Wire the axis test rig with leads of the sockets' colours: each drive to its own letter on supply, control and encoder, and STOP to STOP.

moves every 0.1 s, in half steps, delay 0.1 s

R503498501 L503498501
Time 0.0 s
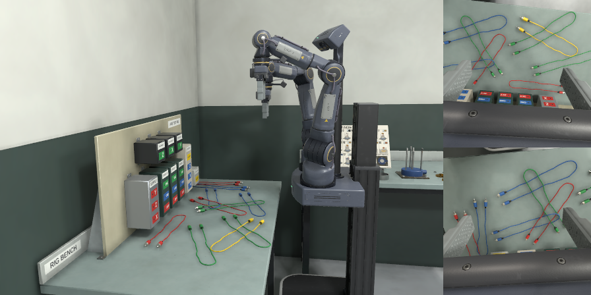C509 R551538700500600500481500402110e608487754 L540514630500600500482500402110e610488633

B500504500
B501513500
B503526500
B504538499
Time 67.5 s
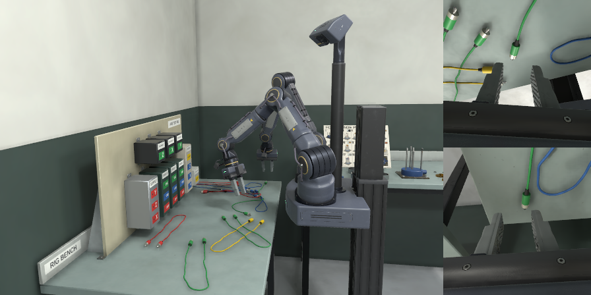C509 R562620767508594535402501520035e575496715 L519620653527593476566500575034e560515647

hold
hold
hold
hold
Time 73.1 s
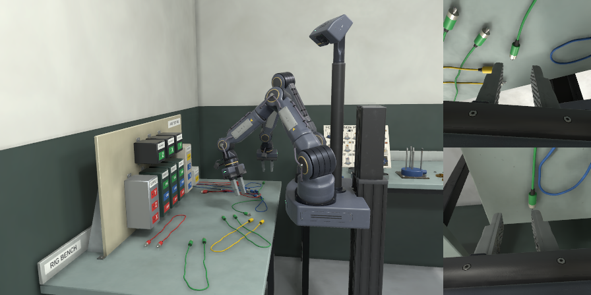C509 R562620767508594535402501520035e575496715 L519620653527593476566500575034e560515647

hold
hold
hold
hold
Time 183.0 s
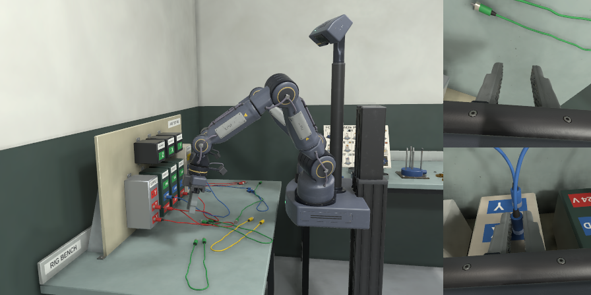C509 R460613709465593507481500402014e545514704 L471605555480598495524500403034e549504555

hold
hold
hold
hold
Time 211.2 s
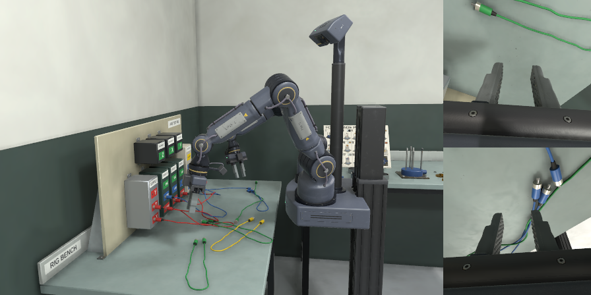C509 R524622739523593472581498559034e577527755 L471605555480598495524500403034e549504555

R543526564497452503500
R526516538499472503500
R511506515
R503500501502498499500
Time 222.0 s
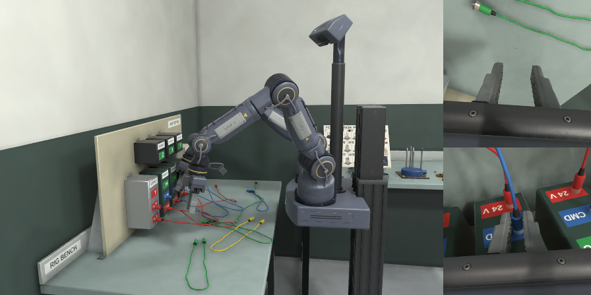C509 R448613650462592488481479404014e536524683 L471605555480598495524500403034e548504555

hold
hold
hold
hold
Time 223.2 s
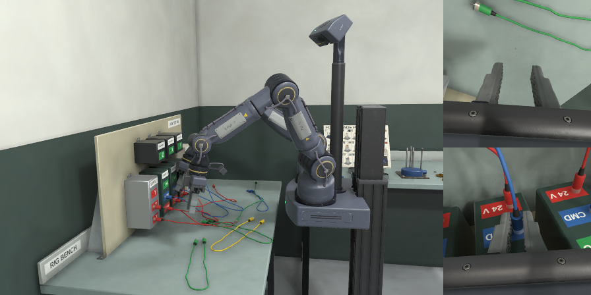C509 R448613650462592488481479404014e536524683 L471605555480598495524500403034e549504555

hold
hold
hold
hold
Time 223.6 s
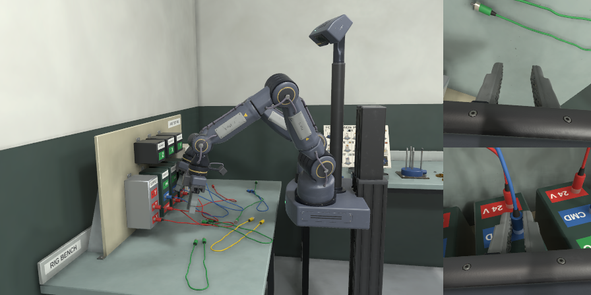C509 R448613650462592488481479404014e536524683 L471605555480598495524500403034e549504555

hold
hold
hold
hold
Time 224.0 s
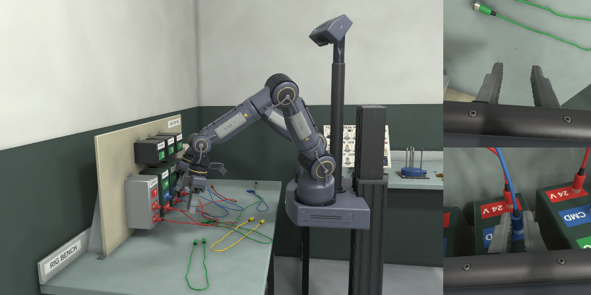C509 R448613650462592488481479404014e536524683 L471605555480598495524500403034e549504555

hold
hold
R503498501501500502520
hold
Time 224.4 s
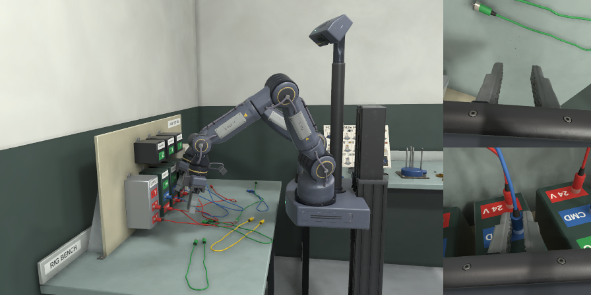C509 R448613650461591488481479404014e536524683 L471605555480598495524500403034e549504555

hold
hold
hold
R503498501
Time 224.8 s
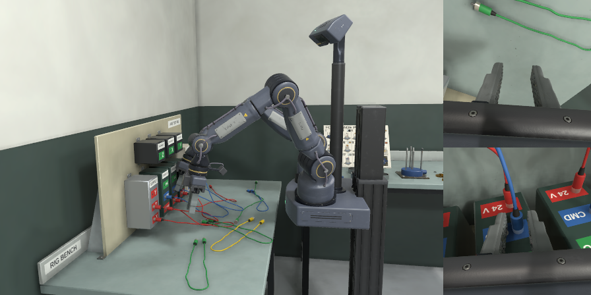C509 R448613650461591488482479404034e536523683 L471605555480598495524500403034e549504555

R506488505499502498500
R519462509
R534436521501504497500
R550424547503508497500
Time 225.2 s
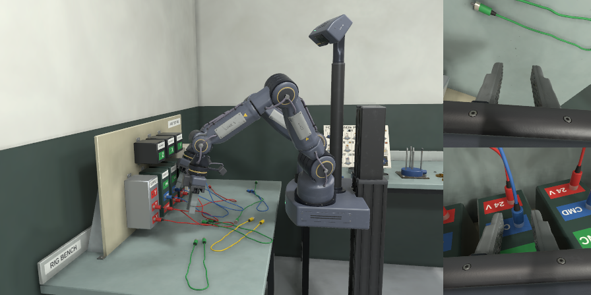C509 R451606652462592489480480404034e540518685 L471605555480598495524500403034e549503555

R561432573505510494500
R566450597504512492500
R566470609506512492500
R564480612506512494500
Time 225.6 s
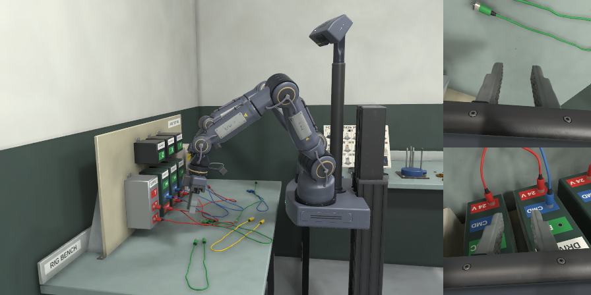C509 R464595671465594495471484406034e553505694 L471605555480598495524500403034e549504555

R567482613505514494500
R567488615504514492500
R568496617506514492500
R564504612506512492500
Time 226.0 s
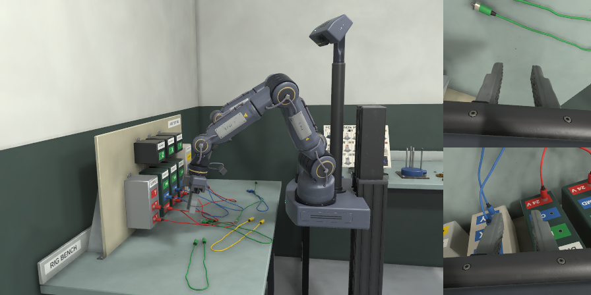C509 R477592693469595500462488408034e562500702 L471605555480598495524500403034e549504555

R564510612504514492500
R564516612504514492500
R564520610504512492500
R564526610504512492500
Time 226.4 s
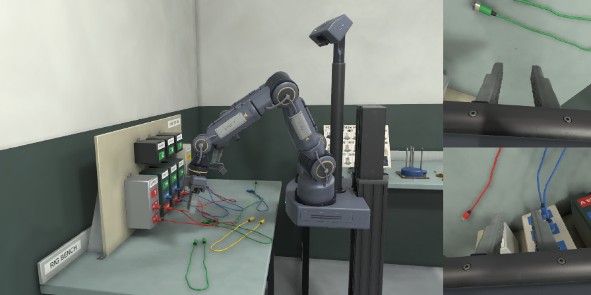C509 R492596720475597507452494413034e573496713 L471605555480598495524500403034e548504555

R565530608504514492500
R562532604504514492500
R556528593502512493500
R544522574501508496500
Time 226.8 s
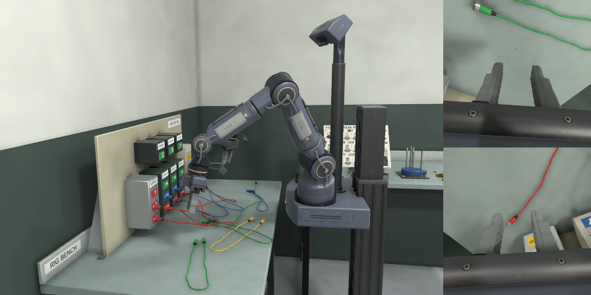C509 R504602740481597511444498417034e576497717 L471605555480598495524500403034e548504555

R531516551501506497500
R517508526501504497500
hold
hold
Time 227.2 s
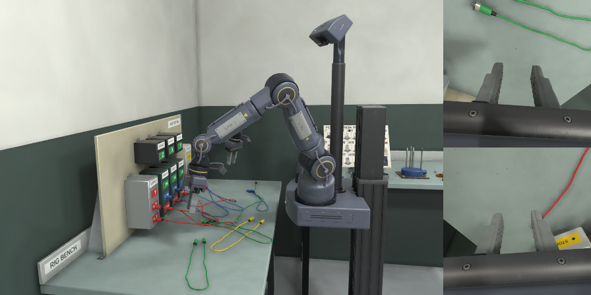C509 R509605749483598512441500419034e577498721 L471605555480598495524500403034e548504555

hold
hold
B500505500
B500518500
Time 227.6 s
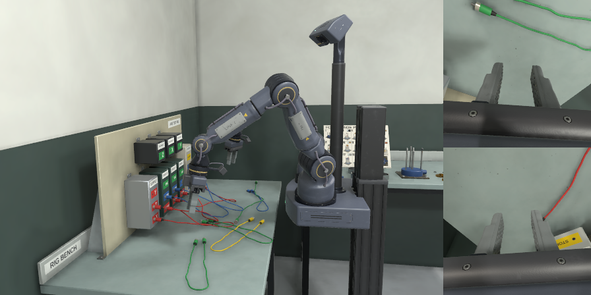C509 R509605749483598512441500419034e577498720 L471604554480598495524500403034e548504555

B500534499
B500545499
B500548500
B500542500
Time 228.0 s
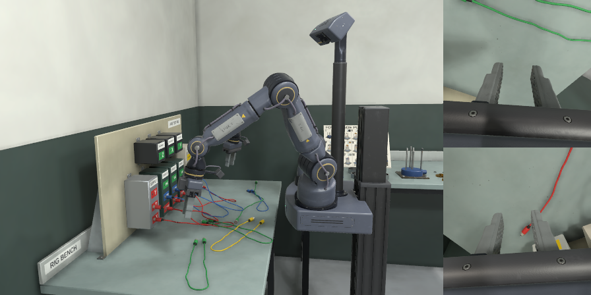C509 R506605731483598512441500419034e573498703 L467605537480598495524500403034e545504538

B500527499
B500511499
hold
hold
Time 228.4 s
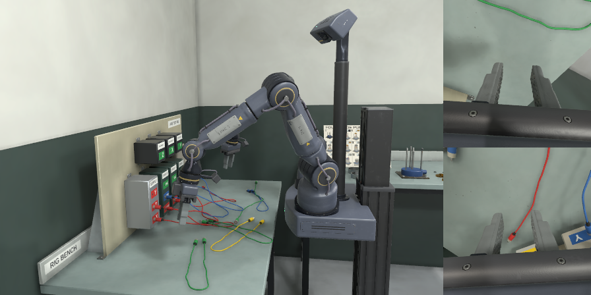C509 R504605724483598512441500419034e572498696 L466605530480598495524500403034e543504531

hold
hold
hold
hold
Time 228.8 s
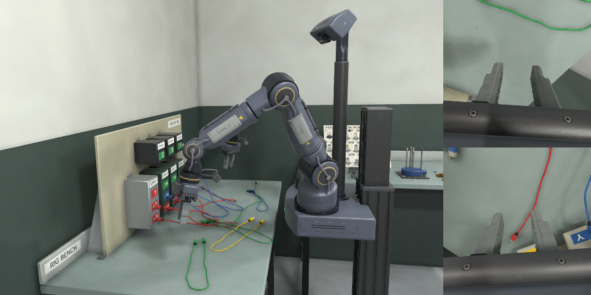C509 R505605725483598512441500419034e572498697 L466605531480598495524500403034e543504531

hold
hold
hold
hold
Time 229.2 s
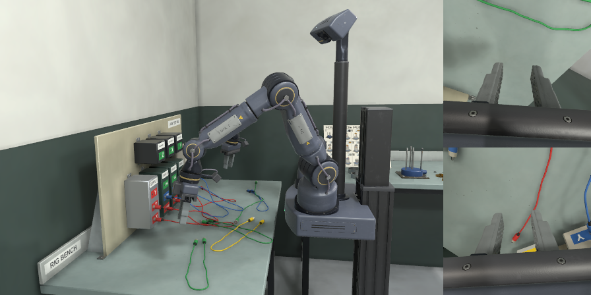C509 R505605725483598512441500419034e572498697 L466605531480598495524500403034e543504531

hold
hold
hold
hold
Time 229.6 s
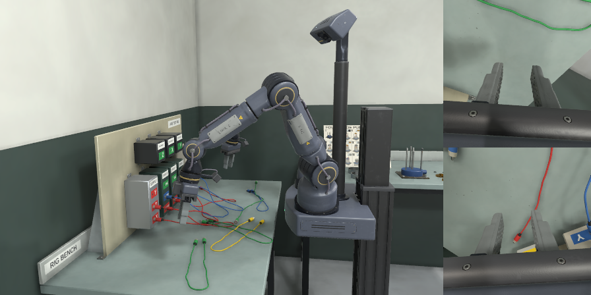C509 R505605725483598512441500419034e572498697 L466605531480598495524500403034e543504531

hold
hold
hold
hold
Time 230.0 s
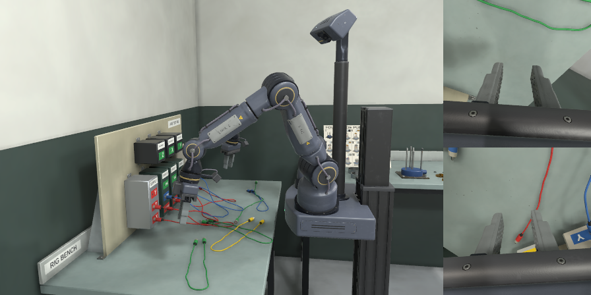C509 R505605725483598512441500419034e572498697 L466605531480598495524500403034e543504531

hold
hold
hold
hold
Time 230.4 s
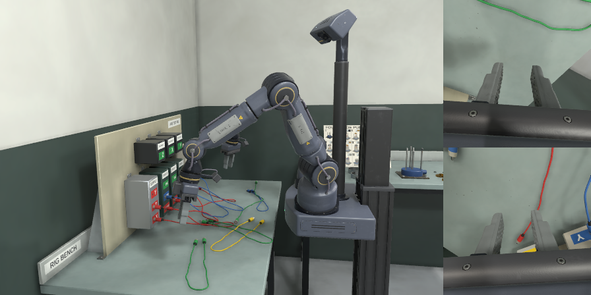C509 R505605725483598512441500419034e572498697 L466605531480598495524500403034e543504531

hold
hold
hold
hold
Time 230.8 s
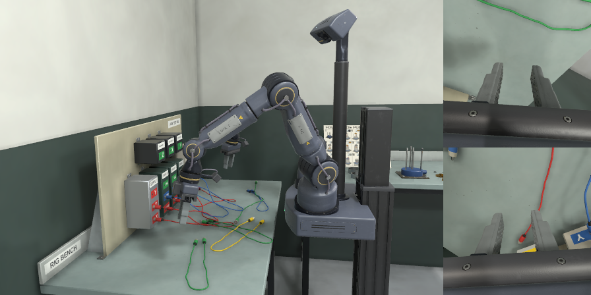C509 R505605725483598512441500419034e572498697 L466605531480598495524500403034e543504531

hold
hold
hold
hold
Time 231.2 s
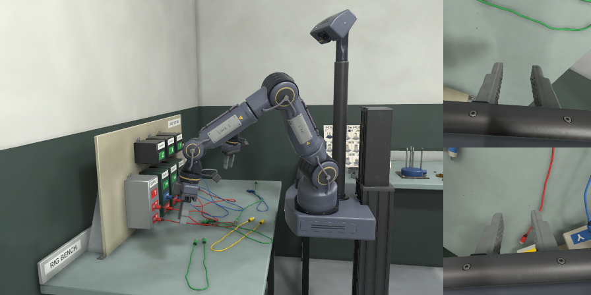C509 R505605725483598512441500419034e572498697 L466605531480598495524500403034e543504531

hold
hold
hold
hold
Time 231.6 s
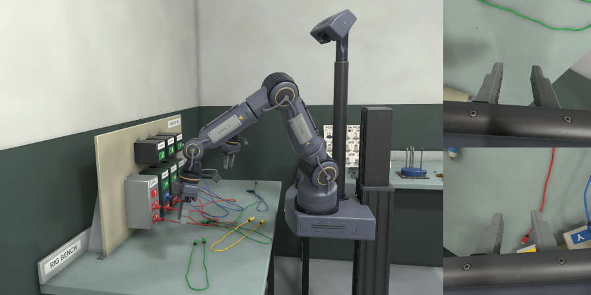C509 R505605725483598512441500419034e572498697 L466605531480598495524500403034e543504531

hold
hold
hold
hold
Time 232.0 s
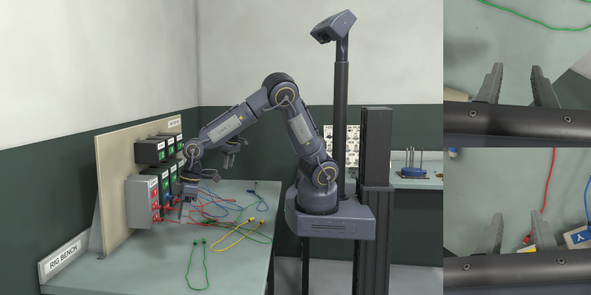C509 R505605725483598512441500419034e572498697 L466605531480598495524500403034e543504531

hold
hold
hold
hold
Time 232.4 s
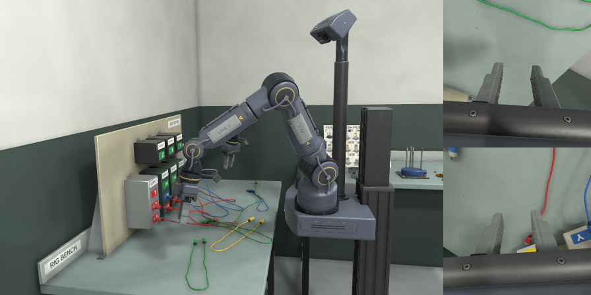C509 R505605725483598512441500419034e572498697 L466605531480598495524500403034e543504531

hold
hold
hold
hold
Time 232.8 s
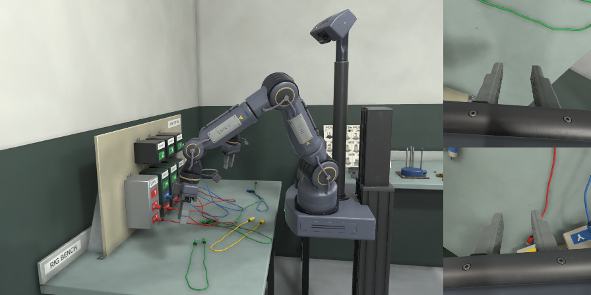C509 R505605725483598512441500419034e572498697 L466605531480598495524500403034e543504531

hold
hold
hold
hold
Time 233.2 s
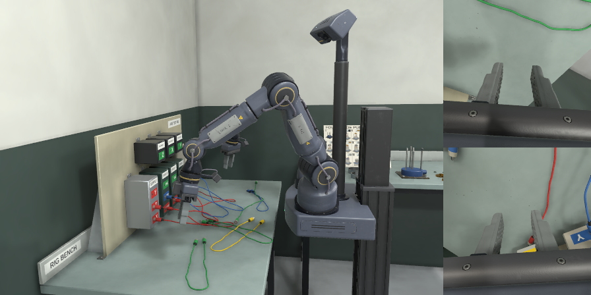C509 R505605725483598512441500419034e572498697 L466605531480598495524500403034e543504531

hold
hold
hold
hold
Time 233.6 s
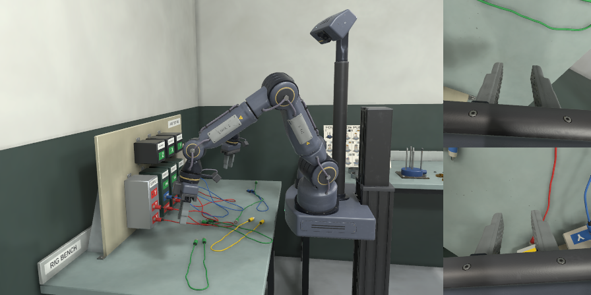C509 R505605725483598512441500419034e572498697 L466605531480598495524500403034e543504531

hold
hold
hold
hold
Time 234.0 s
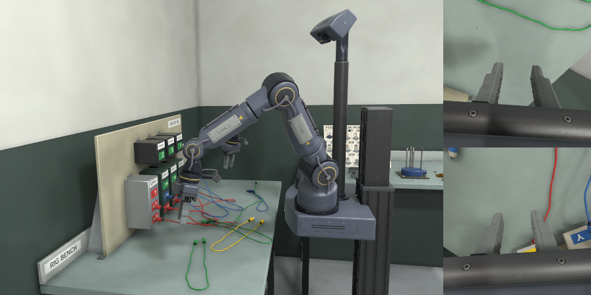C509 R505605725483598512441500419034e572498697 L466605531480598495524500403034e543504531

hold
hold
hold
hold
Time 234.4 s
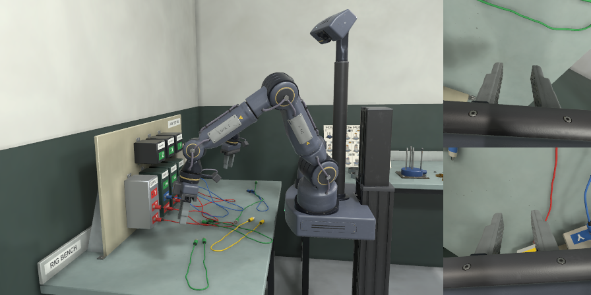C509 R505605725483598512441500419034e572498697 L466605531480598495524500403034e543504531

hold
hold
hold
hold
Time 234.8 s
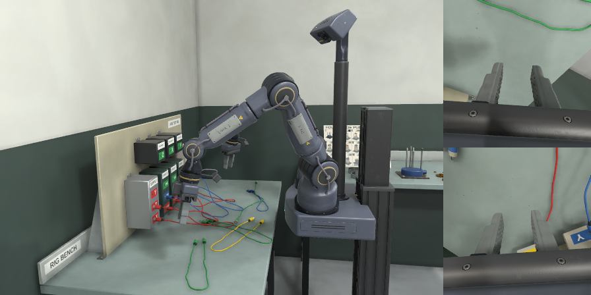C509 R505605725483598512441500419034e572498697 L466605531480598495524500403034e543504531

hold
hold
hold
hold
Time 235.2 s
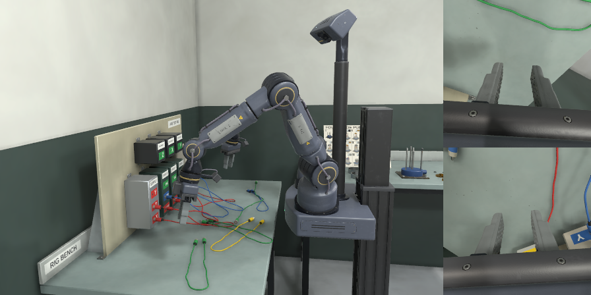C509 R505605725483598512441500419034e572498697 L466605531480598495524500403034e543504531

hold
hold
hold
hold
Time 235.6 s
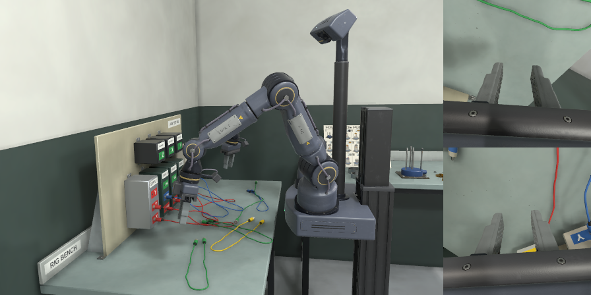C509 R505605725483598512441500419034e572498697 L466605531480598495524500403034e543504531

hold
hold
hold
hold
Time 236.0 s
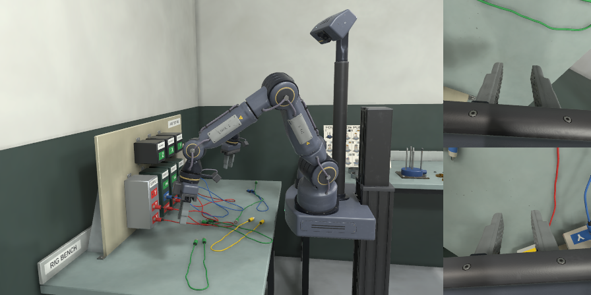C509 R505605725483598512441500419034e572498697 L466605531480598495524500403034e543504531

hold
hold
hold
hold
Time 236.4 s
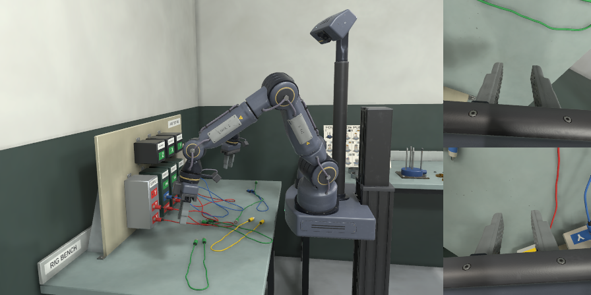C509 R505605725483598512441500419034e572498697 L466605531480598495524500403034e543504531

hold
hold
hold
hold
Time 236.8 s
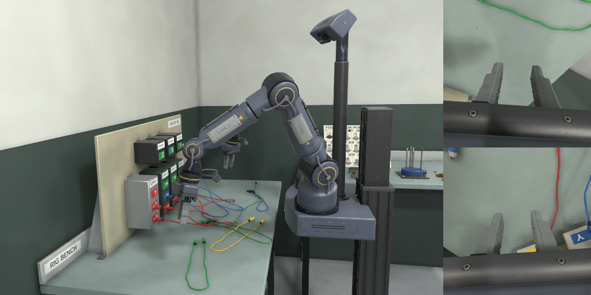C509 R505605725483598512441500419034e572498697 L466605531480598495524500403034e543504531

hold
hold
hold
hold
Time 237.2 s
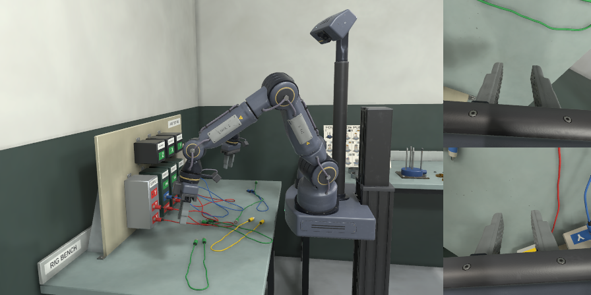C509 R505605725483598512441500419034e572498697 L466605531480598495524500403034e543504531

hold
hold
hold
hold
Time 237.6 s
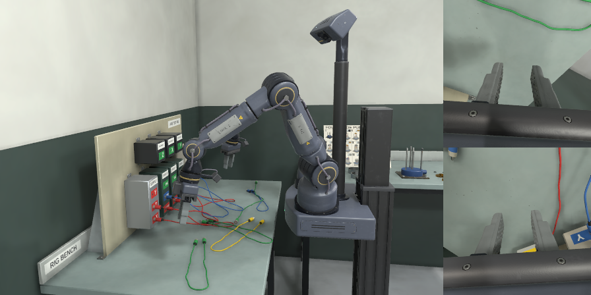C509 R505605725483598512441500419034e572498697 L466605531480598495524500403034e543504531

hold
hold
hold
hold
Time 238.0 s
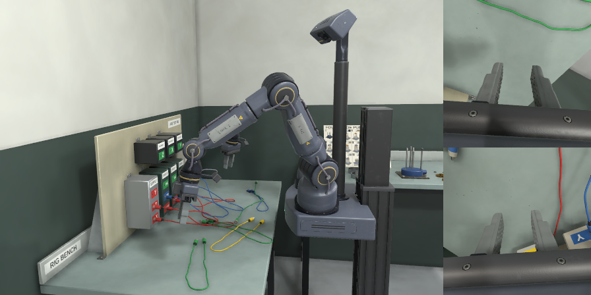C509 R505605725483598512441500419034e572498697 L466605531480598495524500403034e543504531

hold
hold
hold
hold
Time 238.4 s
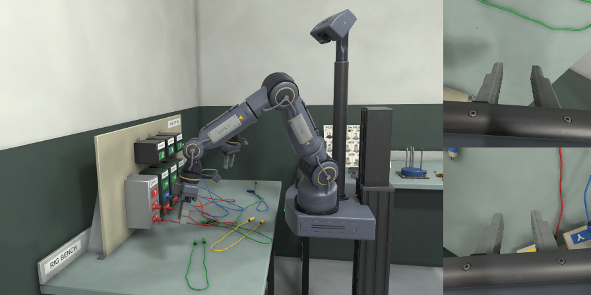C509 R505605725483598512441500419034e572498697 L466605531480598495524500403034e543504531

hold
hold
hold
hold
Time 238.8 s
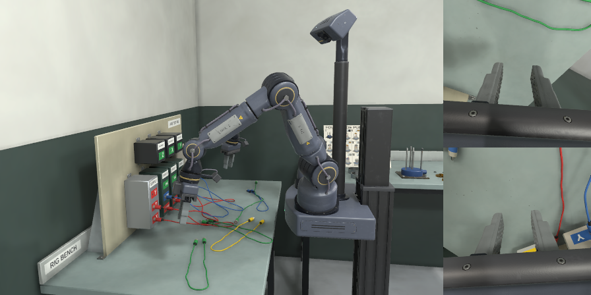C509 R505605725483598512441500419034e572498697 L466605531480598495524500403034e543504531

hold
hold
hold
hold
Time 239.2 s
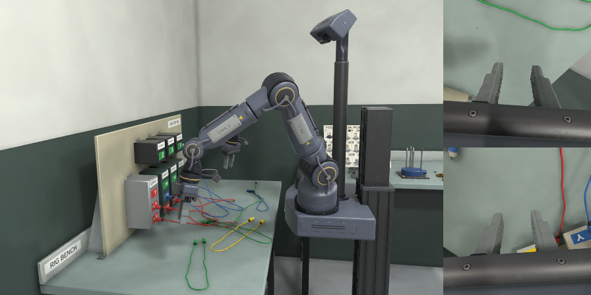C509 R505605725483598512441500419034e572498697 L466605531480598495524500403034e543504531

hold
hold
hold
hold
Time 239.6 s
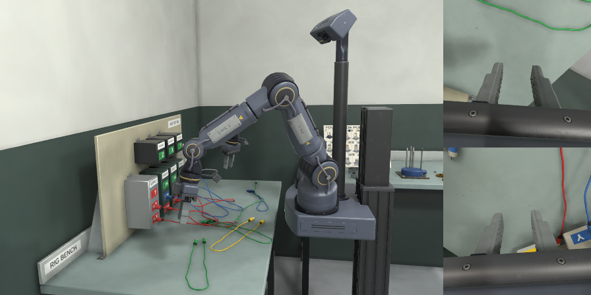C509 R505605725483598512441500419034e572498697 L466605531480598495524500403034e543504531

hold
hold
hold
hold
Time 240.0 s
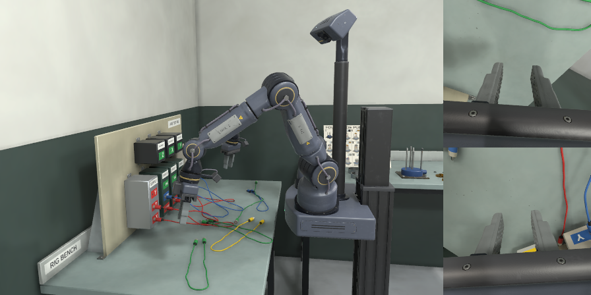C509 R505605725483598512441500419034e572498697 L466605531480598495524500403034e543504531

hold
hold
hold
hold
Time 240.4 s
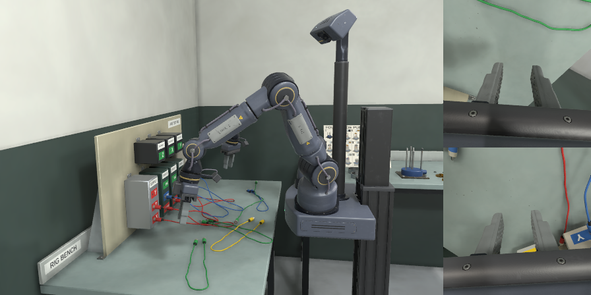C509 R505605725483598512441500419034e572498697 L466605531480598495524500403034e543504531

hold
hold
hold
hold
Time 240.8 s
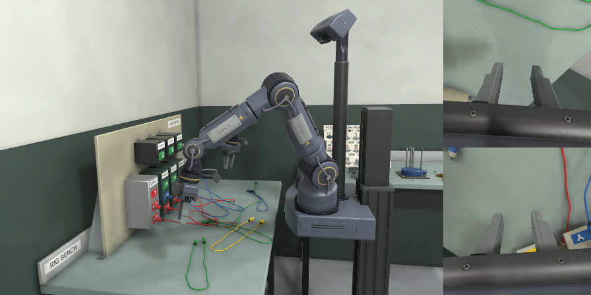C509 R505605725483598512441500419034e572498697 L466605531480598495524500403034e543504531

hold
hold
hold
hold
